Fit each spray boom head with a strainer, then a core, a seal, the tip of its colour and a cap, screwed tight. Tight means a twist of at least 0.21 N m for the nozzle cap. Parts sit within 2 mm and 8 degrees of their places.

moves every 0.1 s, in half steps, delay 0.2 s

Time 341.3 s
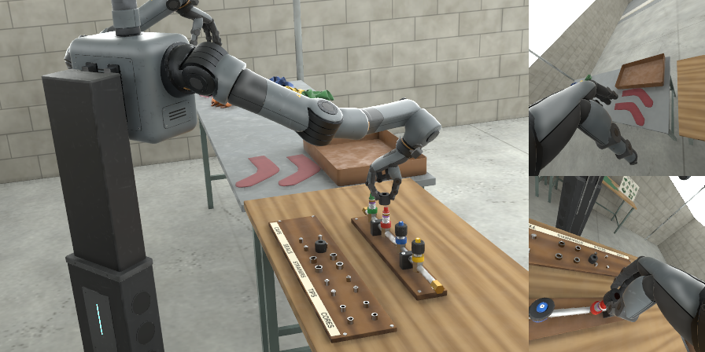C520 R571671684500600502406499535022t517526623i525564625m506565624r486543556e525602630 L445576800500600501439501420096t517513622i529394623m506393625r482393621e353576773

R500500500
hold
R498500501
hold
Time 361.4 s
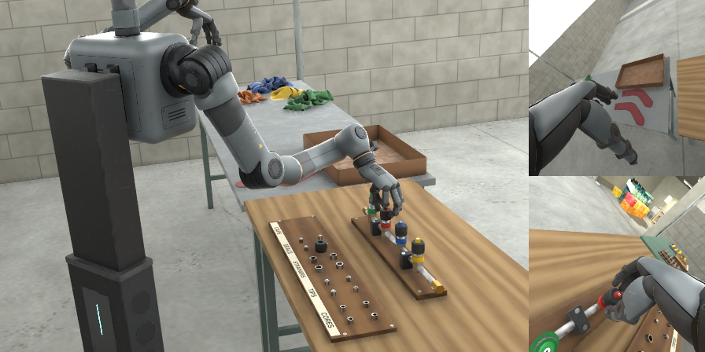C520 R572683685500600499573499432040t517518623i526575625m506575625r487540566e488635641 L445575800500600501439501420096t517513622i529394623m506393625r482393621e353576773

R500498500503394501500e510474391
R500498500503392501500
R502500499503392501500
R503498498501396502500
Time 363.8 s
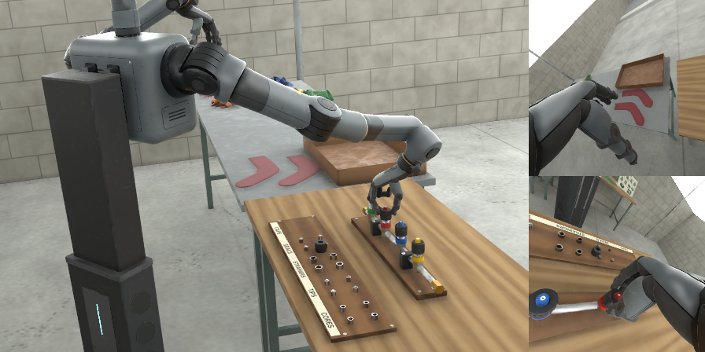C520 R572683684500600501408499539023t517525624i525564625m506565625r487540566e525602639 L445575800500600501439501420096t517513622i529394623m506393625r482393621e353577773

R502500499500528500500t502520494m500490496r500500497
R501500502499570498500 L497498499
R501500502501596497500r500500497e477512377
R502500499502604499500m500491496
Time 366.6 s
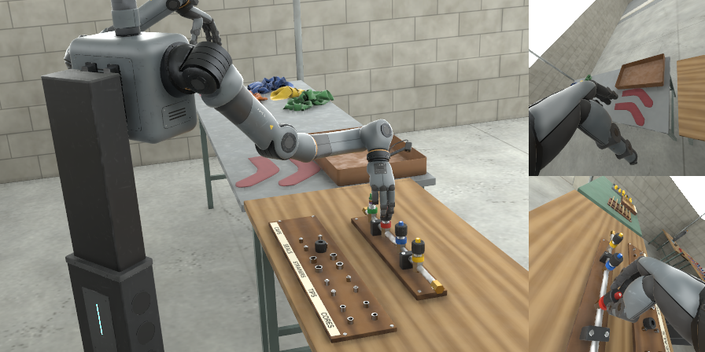C520 R573683684500600499489499401023t516525623i525564625m506565625r486543556e500621665 L445576800500600501439501420096t517513622i529394623m506393625r482393621e353576773

Rt501497500i500502500m500502500
Rt500494500i501509499m500508499r500499503
Rt500495500i501511499m500509499r500499505
Rt500498500i501507499r500499505
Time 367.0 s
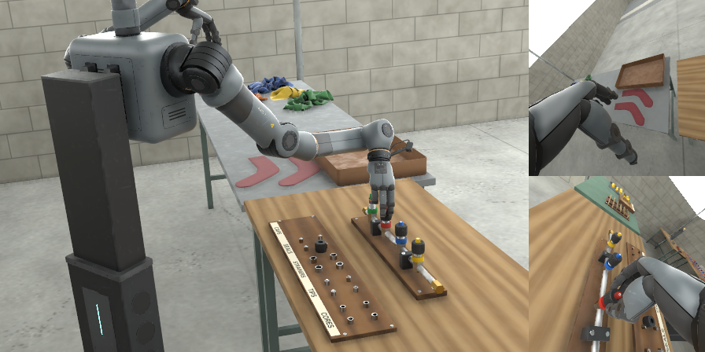C520 R573683684500600499488499401028t516522623i525567625m506567625r486543556e500621665 L445575800500600501439501420096t517513622i529394623m506393625r482393621e353576773

Ri500502500m500502500r500499505
Rr500499505
Rr500499505
L502500499
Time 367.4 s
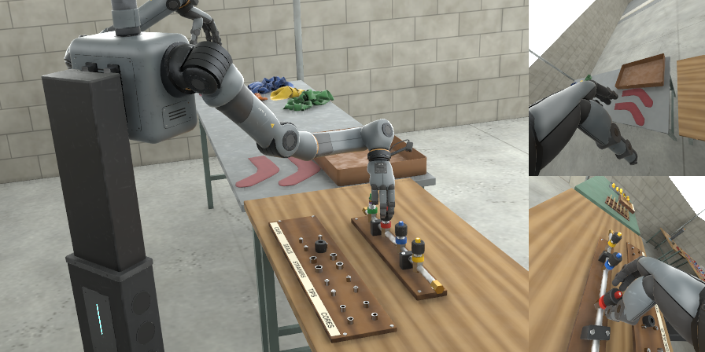C520 R573683685500600499488499401040t516518623i526575624m506576624r487542561e500621665 L445575800500600501439501420096t517513622i529394623m506393625r482393621e353576773

Rr500499502
hold
R501500497500488500500
R500500500500450500500 L498500501
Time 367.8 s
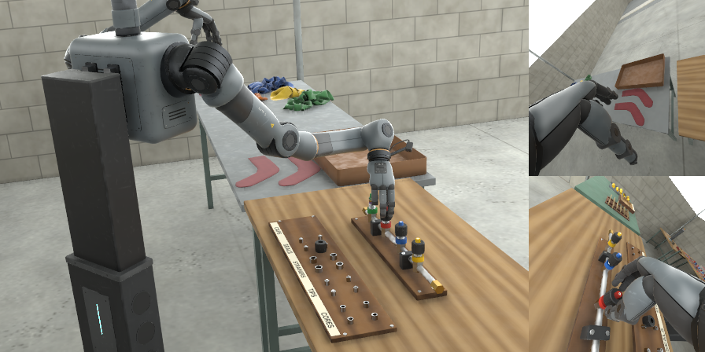C520 R573683685500600499488499401039t516519623i526575625m506575624r487541566e500621665 L445576800500600501439501420096t517513622i529394623m506393625r482393621e353576773

R498502501501414502500
R496500501501400502500e452558405
R497500499500398500500 L498498497
R497502499500396500500
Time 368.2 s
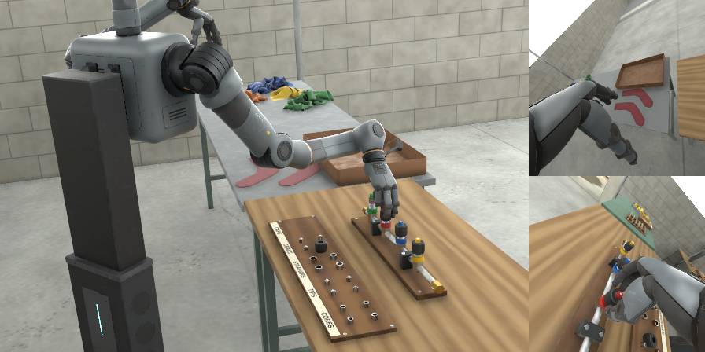C520 R573683685499600499524500403039t516519623i526575625m506575624r487540567e494628657 L445576800500600501439500420096t517513622i529394623m506393625r482393621e353576773

R498502501500396500500e476516387
R498500501501396502500
R500500500501398502500
R502500499503398501500e509476394
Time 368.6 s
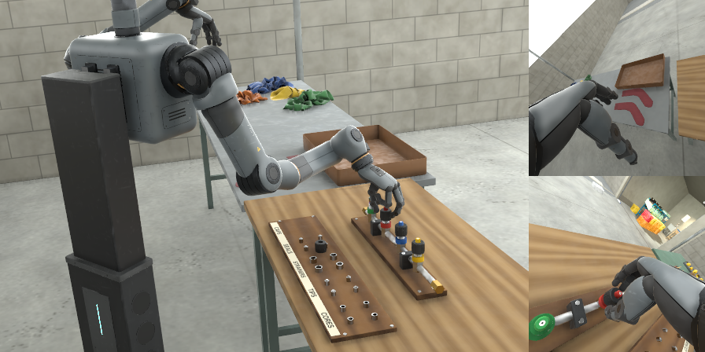C520 R572683685500600499586499449039t516519623i526575625m506575624r487540567e487635634 L445575800500600501439501420096t517513622i529394623m506393625r482393621e353576773

R502500499503396501500
R502498499501396502500
R503498498501400502500
R503498498504406502500
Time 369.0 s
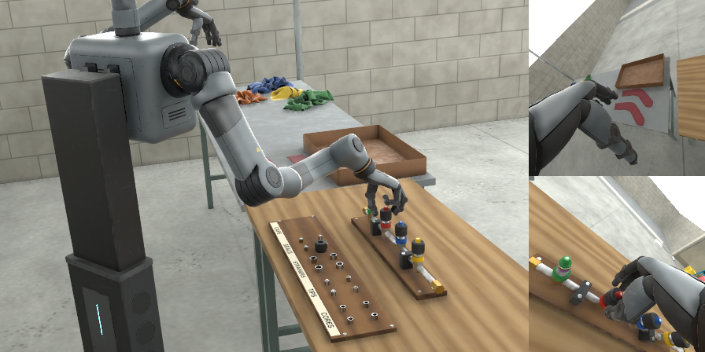C520 R572683685501600499597500525039t516519623i526575625m506575624r487540567e489630611 L445576800500600501439501420096t517513622i529394623m506393625r482393621e353577773

R504496499504412502500t500501500i500499500m500499500
R506496498501416502500t500505500i500495500m500495500
R507496496501420502500
R509494496501422502500i500495500m500495500
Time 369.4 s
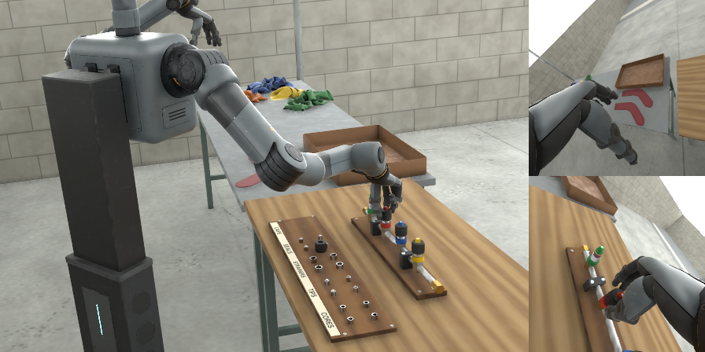C520 R571684685501600499555500584039t516519623i526575625m506575624r487540567e503614597 L445575800500600501439501420096t517513622i529394623m506393625r482393621e353577773

R509494499501418502500t500504500i500495500m500495500
R504492502502420503500i500495500m500495500
R502492503502450503500t500504500i500495500m500501500
Rt501505499i500498499m500498499
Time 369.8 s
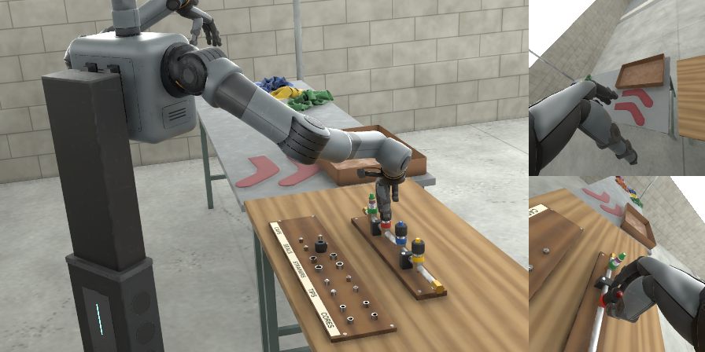C520 R572684684502600499495501600028t516524623i525569625m506569624r487540567e516603603 L445575800500600501439501420096t517513622i529394623m506393625r482393621e353577773

R503494501500502500500t502519495i499493498m500492497r500500498
R503496501500512500500t503531489i499487495m500485494r500500497
R503496501500542500500t502524492i499489497m500489496
R504498502499574498500t502524492i499488497m500488496r500500497e472496447
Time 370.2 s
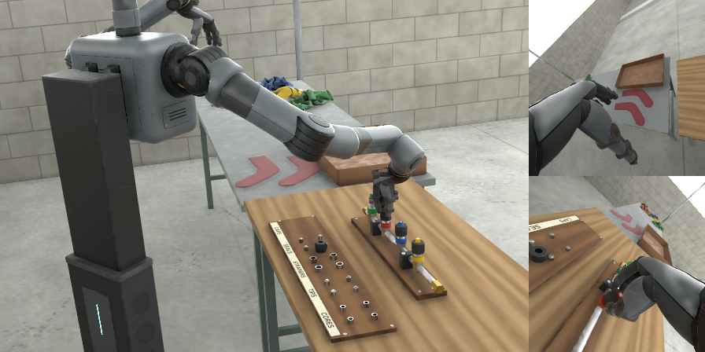C520 R572683684501600501474500597024t517525623i525566624m506567624r487540566e518604608 L445576800500600501439501420096t517513622i529394623m506393625r482393621e353576773

R502498503499584498500r500500497e458518451
R501498502502582499500t502528490i499486496m500487495
R502498503502582499500t503533487i499484494m500484493r500500497e441554483
R502498503502586499500t504534486i499484494m500483493
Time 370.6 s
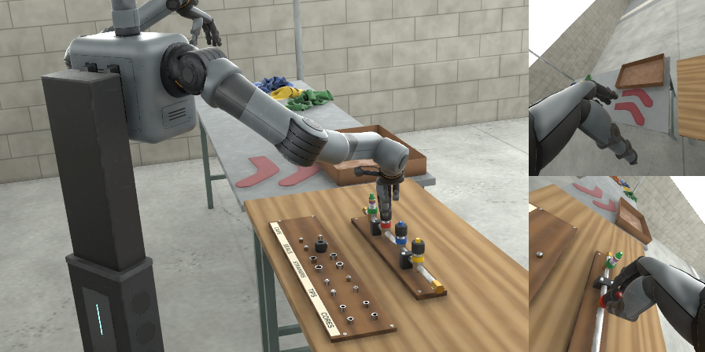C520 R571683685500600499519501598022t517527623i525565624m506566624r487540563e512605599 L445576800500600501439501420096t517513622i529394623m506393625r482393621e353577773

R503498501501592497500r500500497
R503498501499598498500r500501497
R504498499499606498500
R503498498499606498500
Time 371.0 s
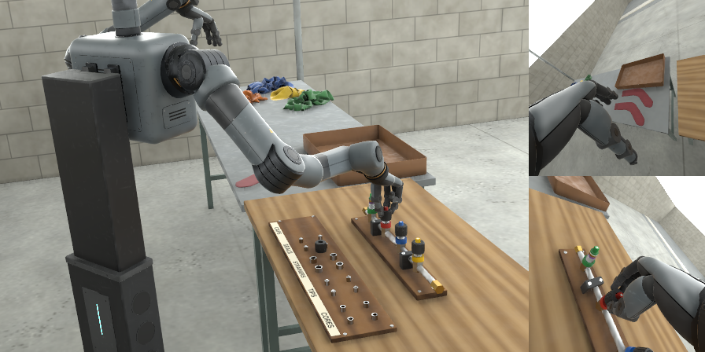C520 R572683685500600501575500566021t516527623i525563624m506566624r487540560e497620600 L445575800500600501439501420096t517513622i529394623m506393625r482393621e353576773

R502498496497600499500r500501499
R501498494497588499500t505531488i499487495m500484493 L501498497
R499498496499576498500t506532487i499486495m500483492r500502499 L501498497
R498498494499568498500t507534486i499485495m500482492
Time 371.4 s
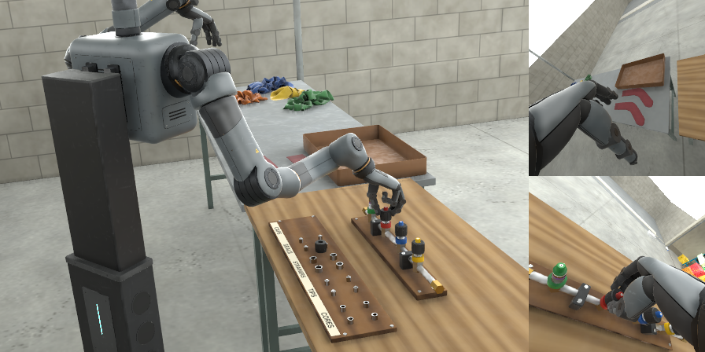C520 R572683686500600500600500494021t515527623i525563624m506566624r487541557e486634619 L445576800500600501440501420096t517513622i529394623m506393625r482393621e353576773

R498498494497566499500e514496565
R498498494498566501500
R497498492498566501500
R496496491498566501500
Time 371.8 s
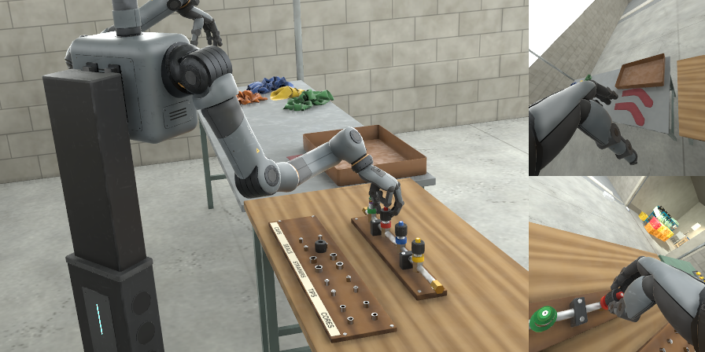C520 R573683686501600500583500444021t513528623i525563624m506567625r486543556e487635635 L445576800500600501440500420096t517513622i529394623m506393625r482393621e353576773

R495496492498566501500t511533486i499487495m500480491
R496496493500566500500
R497496495500566500500
R497496495499566503500t514534486m500482492
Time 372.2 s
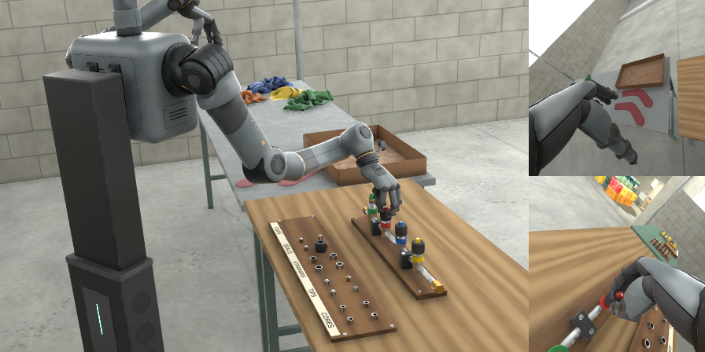C520 R573683685500600500547500412020t510528623i525563624m506567624r486543556e491632650 L446576800500600501439500420096t517513622i529394623m506393625r482393621e353576773

R496496498499568503500 L494498499
R494496499500554500500t509518495i499494498m500490496
R494496499500526500500t501500500i500501500m500499500
Rt502499500m500500499
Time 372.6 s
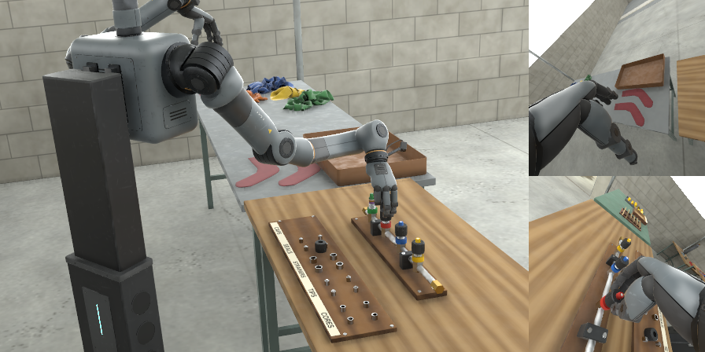C520 R574683685500600499500499400020t508527622i525562624m506566624r486543556e498623663 L446576800500600501439501420096t517513622i529394623m506393625r482393621e353576773

R492496498501504502500t500498500i500503500m500500499
Rt500499500i500502500m500501500 L494500499
Rt500499500i500502500m500503500
Rt503493500i501508500m500508500r500498504
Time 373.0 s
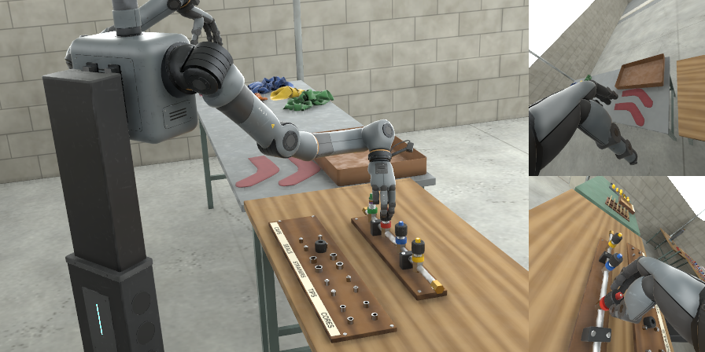C520 R573683684500600499488499401026t510524623i525565624m506568624r486543556e500621666 L445575800500600501439501420096t517513622i529394623m506393625r482393621e353576773

Rt505494500i501510500m500506500r500497506
Rt506496500r500498507
Rt504499501i500503501r500499506
Rt503501501r500500505
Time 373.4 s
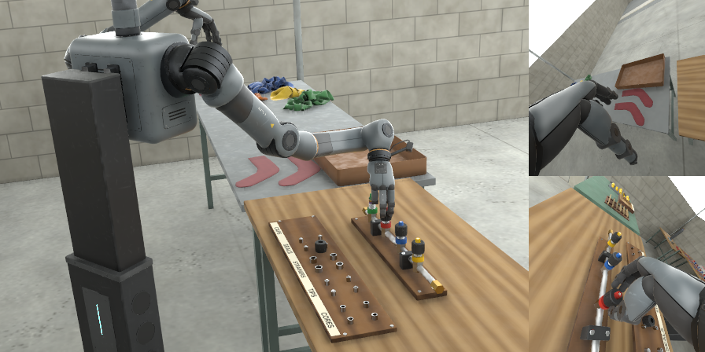C520 R573683685499600499488499401037t512519623i526572624m506574624r487541559e500621666 L445576800500600501439501420096t517513622i529394623m506393625r482393621e353576773

hold
R500500500i500499500
hold
hold
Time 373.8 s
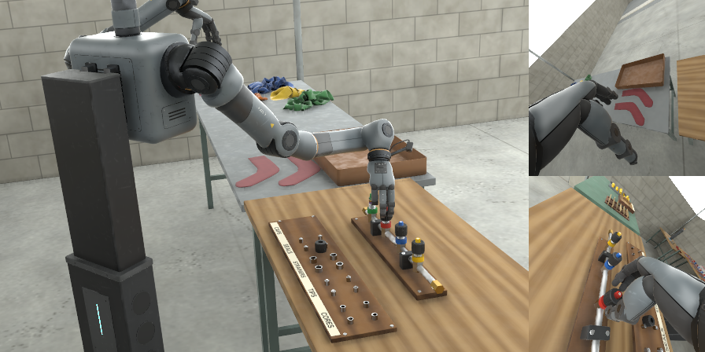C520 R573683685500600499488499401040t516519624i526575625m506575624r487540566e500621666 L445576800500600501439501420096t517513622i529394623m506393625r482393621e353576773

R499500498
R499500498500494500500
R500500500500464500500
R498500501500436500500t500503500i500496500m500498500
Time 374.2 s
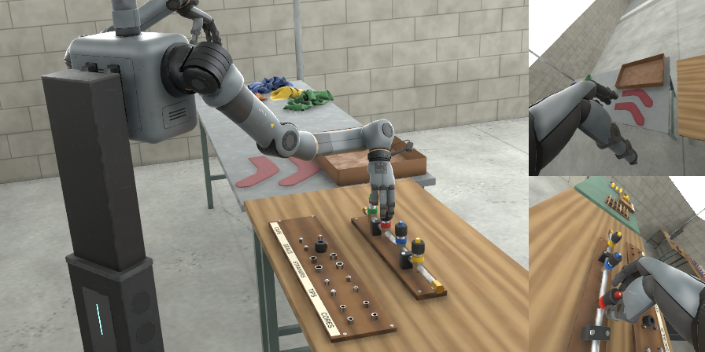C520 R573683685499600499489499401039t517519624i526575625m506575624r487540566e500621666 L445576800500600501439501420096t517513622i529394623m506393625r482393621e353576773

R497500499500452500500t500505500i499494500m500495500
Rt500505500
R501500502500498500500t500505500i499494500m500495500
Rt500504500i499494500m500495500
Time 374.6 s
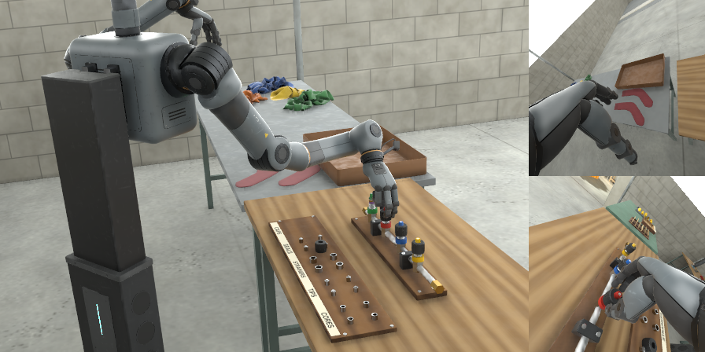C520 R573683684500600499521499402032t517522624i526570625m506572624r487540566e494628658 L445575800500600501439501420096t517513622i529394623m506393625r482393621e353576773

Rt500499500i499494500
Ri500499499m500495500
Rt501508498i500495498m500498499
Rt502522494i499488496m500492496r500500498
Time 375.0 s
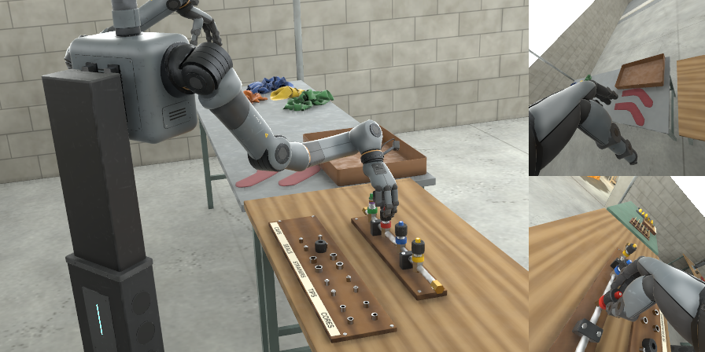C520 R573683685500600499521499402026t516524624i525566626m506567625r487540566e494628658 L445576800500600501439501420096t517513622i529394623m506393625r482393621e353576773

Rt503533489i499483495m500487494r500500497
Rt503525492i499486496m500489496
Rr500500497
R499498498500502500500r500500497
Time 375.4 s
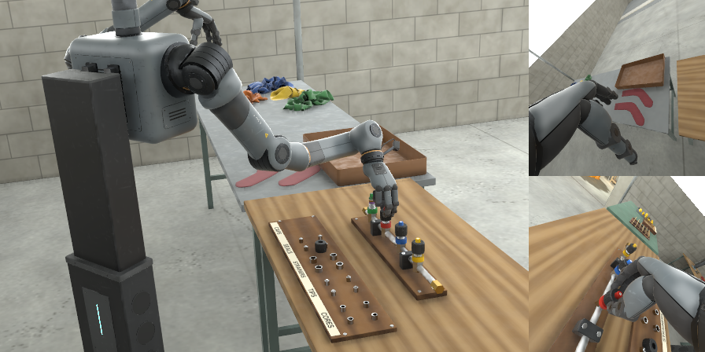C520 R573683685500600499521499402022t516527623i525565625m506566624r487540564e494628658 L445576800500600501439501420096t517513622i529394623m506393625r482393621e353576773

R499498498500518500500
R500498500500534500500t504526491i499485495m500488495r500500497
R500500500500542500500t505529489i499483494m500486494
R497498499500542500500t506532488i499482494m500484493r500501497
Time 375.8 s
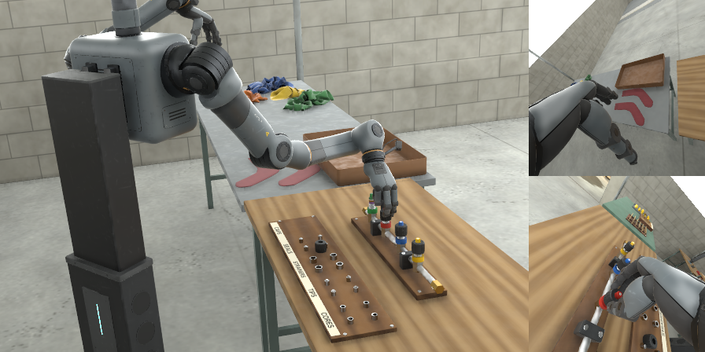C520 R573683685500600499512499401022t515527623i525565625m506566624r487540561e495627660 L445575800500600501439501420096t517513622i529394623m506393625r482393621e353576773

R496498501500528500500t508533487m500483493
R496498501r500501498
Rt510534486m500482492r500501498
hold
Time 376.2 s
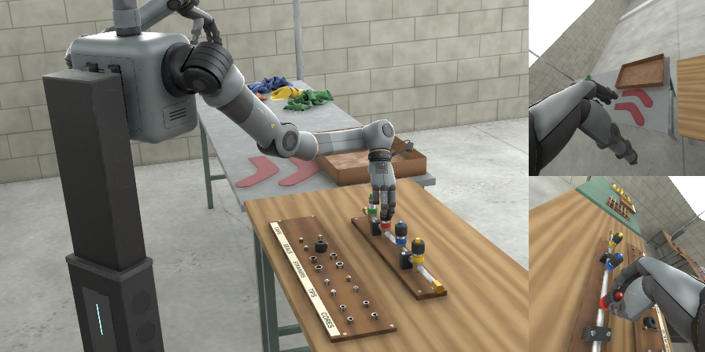C520 R574683685500600499489499401021t512527623i525563624m506567624r487541558e500621666 L445576800500600501439501420096t517513622i529394623m506393625r482393621e353576773

hold
Rt508526491i499487495m500487494
Rt503509498i500495498m500495498
Rt500499500i500501500m500501500
Rt500499500i500501500m500501500
Rt500498500i500502500m500502500
Rt500498500i500502500m500502500
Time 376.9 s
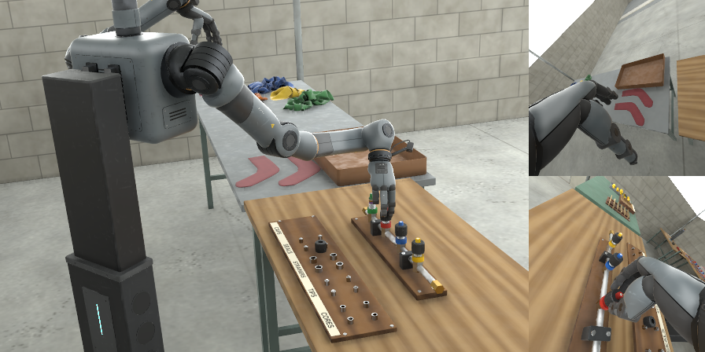C520 R573683685500600499489499401023t512526623i525564624m506568624r486542556e500621666 L445575800500600501439501420096t517513622i529394623m506393625r482393621e353576773

Rt501495500i501506500m500505500r500499502
Rt503493500i501509500m500506500r500499505
Rt503495500m500504500r500500506
R501500497t503498500i500504500r500499506
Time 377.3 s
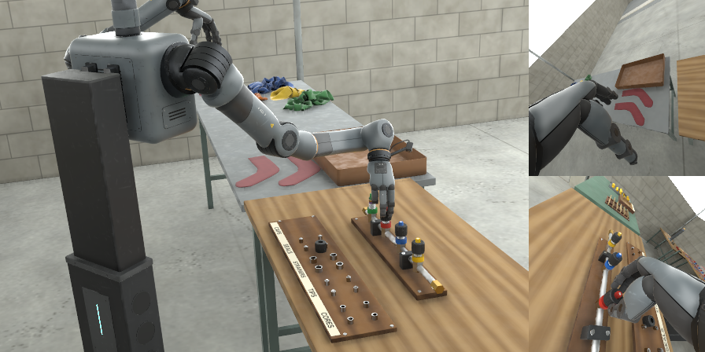C520 R573683685500600499488499401030t512523623i525568625m506571624r487542557e500621666 L445576800500600501439501420096t517513622i529394623m506393625r482393621e353576773

Rr500499505
Ri500499500r500499504
R502496499
R500478500
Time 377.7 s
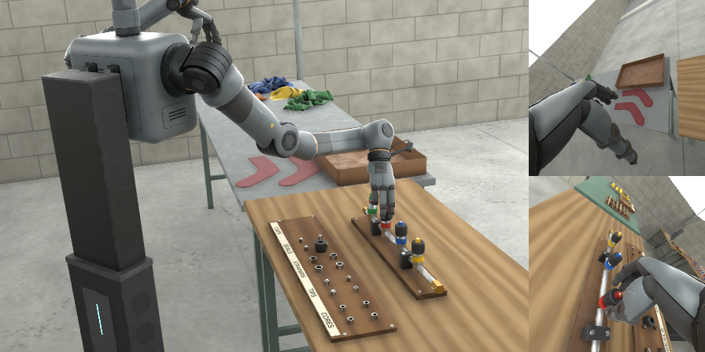C520 R573683685500600499488499401040t516519623i526575625m506575624r487541564e500621666 L445576800500600501439501420096t517513622i529394623m506393625r482393621e353576773

R497464499500498500500r500500501
R484466498500488500500
R469476496500474500500
R449496495500456500500e442554445
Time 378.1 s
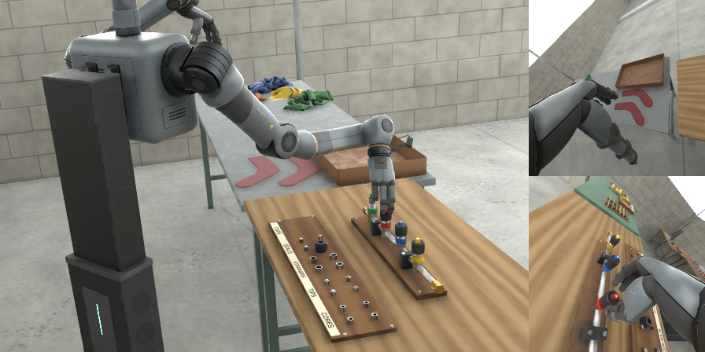C520 R573679684500600499489499401039t516519623i526575625m506575624r487540566e499622665 L445576800500600501439501420096t517513622i529394623m506393625r482393621e353576773

R435514492500444500500
R428526492499438503500
R430530491499438503500
R430530491500438500500
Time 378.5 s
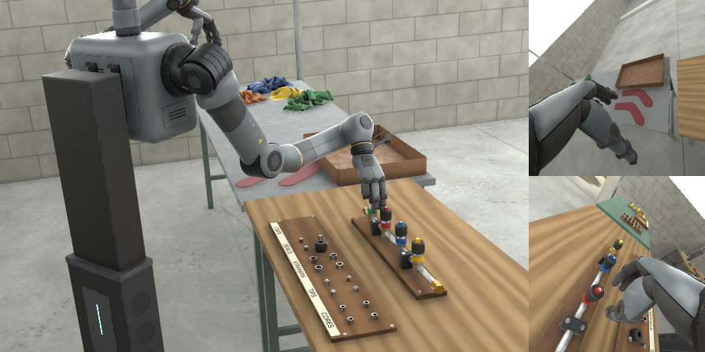C520 R563677683500600499519499402039t516519623i526575625m506575624r487540567e487632654 L445576800500600501439500420096t517513622i529394623m506393625r482393621e353576773

R430530491500438500500e438520405
R432530492500440500500e461506389
R431530490501440502500e471494390
R431532490501440502500e463488403
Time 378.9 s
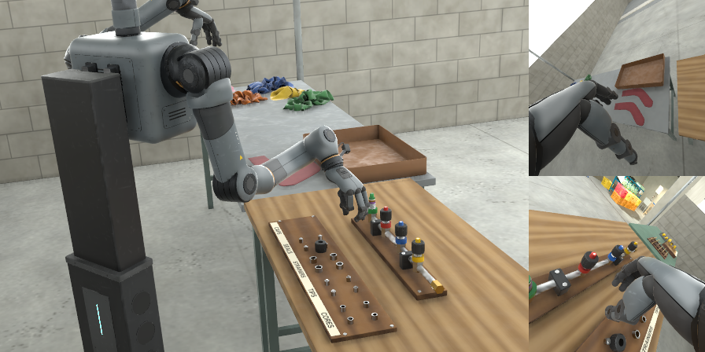C520 R547683681500600499563499422039t516519623i526575625m506575624r487540567e471639634 L445576800500600501439500420096t517513622i529394623m506393625r482393621e353576773

R435532492501444502500e456484419
R446530495500452500500e467482435
R458526494500462500500e482482447
R473524496501474502500
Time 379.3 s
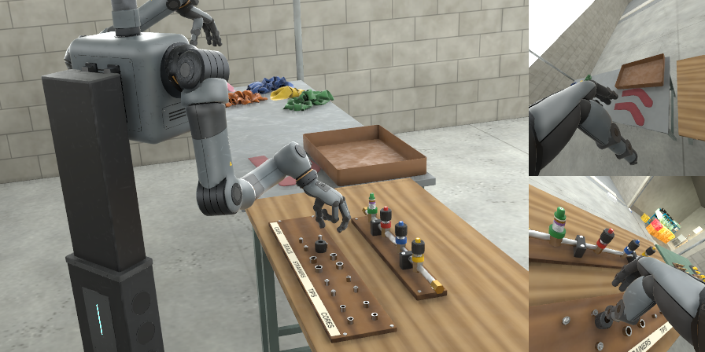C520 R532690679500600499591499458039t516519623i526575625m506575624r487540567e463637613 L445575800500600501439501420096t517513622i529394623m506393625r482393621e353576773

R484520498501486502500
R492512498
R499504498500498500500
hold
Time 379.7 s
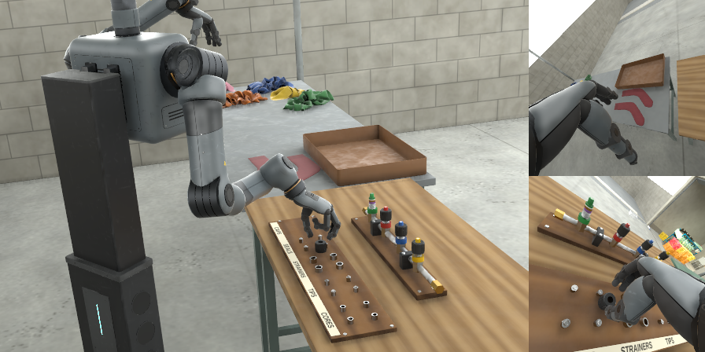C520 R525695679500600499598500478039t516519623i526575625m506575624r487540567e460634604 L445575800500600501439501420096t517513622i529394623m506393625r482393621e353576773

hold
hold
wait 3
R501500502
hold
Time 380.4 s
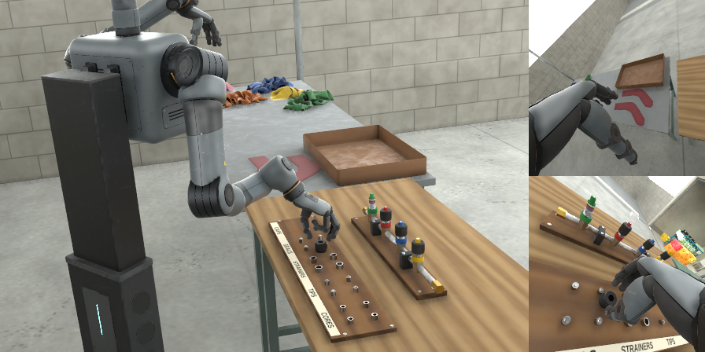C520 R525696678500600499598500479039t516519623i526575625m506575624r487540567e460634604 L445575800500600501439501420096t517513622i529394623m506393625r482393621e353576773

hold
hold
R502512499500502500500
R503524498t501502500i500497500m500497500
R503524501t501505500i500495500m500495500
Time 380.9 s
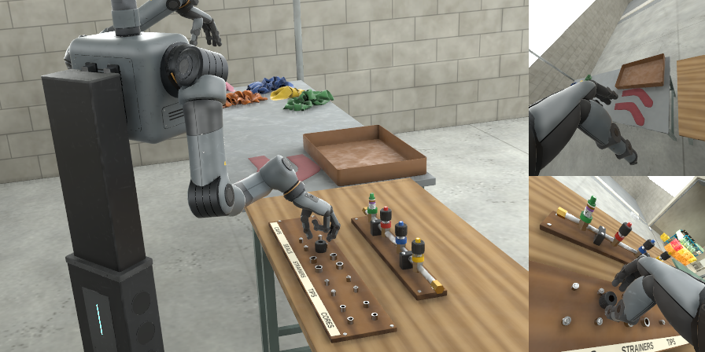C520 R525696679500600499598500479039t516519623i526575625m506575624r487540567e460634604 L445576800500600501439501420096t517513622i529394623m506393625r482393621e353576773

R501520502503500501500i500495500
R500512500i500495500m500495500
R499504498500500500500t500503500i500495500m500495500
R499500498t500503500i500495500m500495500
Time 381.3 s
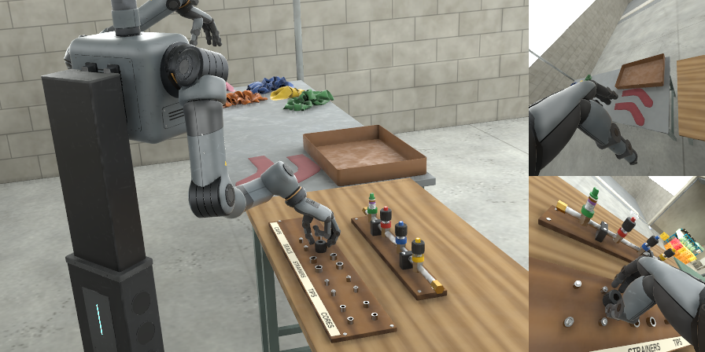C520 R525701679500600500598500478032t517522623i526570625m506571624r487540567e460635605 L445576800500600501439501420096t517513622i529394623m506393625r482393621e353576773

Ri499495500m500495500
Rt500499500i499494500m500501500
Rt500503499i500498499m500498499
Rt500510498i500497498m500496498r500500498
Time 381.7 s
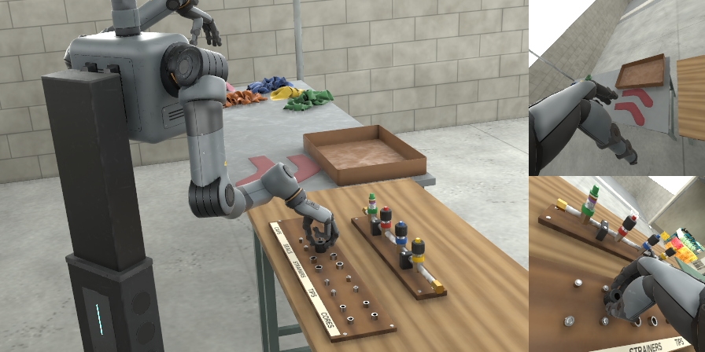C520 R525701679500600500598500478025t517524623i525565625m506566625r487540567e460635605 L445575800500600501439501420096t517513622i529394623m506393625r482393621e353576773

Rt501513497i500497498m500494498r500500497
R500496500t501511498m500496499
R500480500i500496499m500495498r500500497
R504462502500496500500r500500497
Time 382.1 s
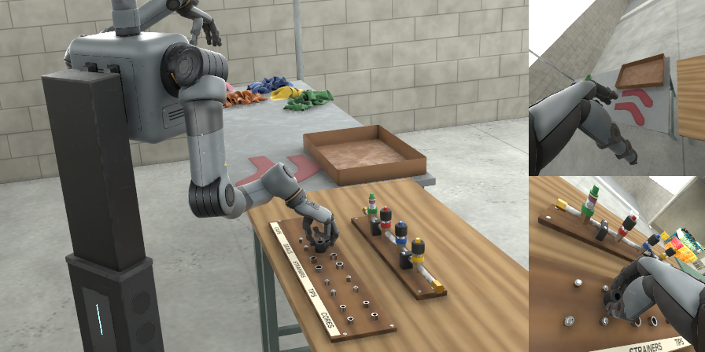C520 R525701679500600500598500478024t517525623i525564624m506566624r487540565e460635605 L445576800500600501439501420096t517513622i529394623m506393625r482393621e353576773

R514456510500476500500e523490477
R524458518500456500500r500500497e544482464
R530464524500444500500e554476462
R535468527500438500500e562470464
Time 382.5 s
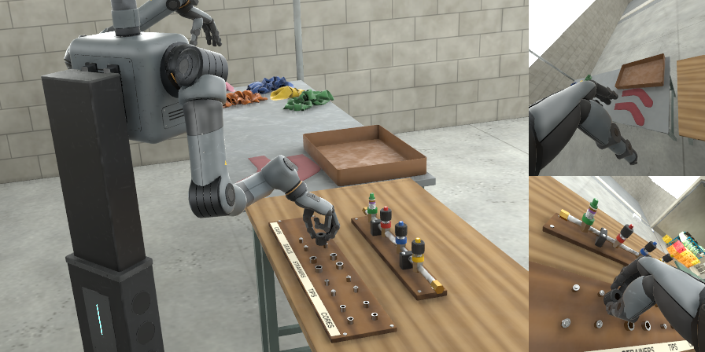C520 R527695680500600500599500486023t517525623i525564624m506566624r487540562e462633602 L445576800500600501439501420096t517513622i529394623m506393625r482393621e353576773

R536472529501436502500t501511498i500495499m500494498r500501497e569464467
R535474527501436502500t501513497i500494499m500493498e575458468
R534474526501436502500t501515497i499493499e581452474
R535474527501436502500r500501499e585444480
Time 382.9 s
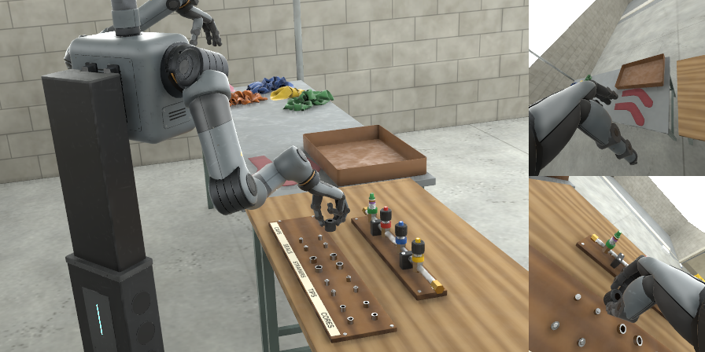C520 R534687685500600500595500531023t517525623i525564624m506566624r487541559e476627595 L445575800500600501439501420096t517513622i529394623m506393625r482393621e353576773

R536474529501438502500i499492498m500491497e591436489
R535476527500438500500r500501499e596426497
R535476527500436500500
R535476527501436502500
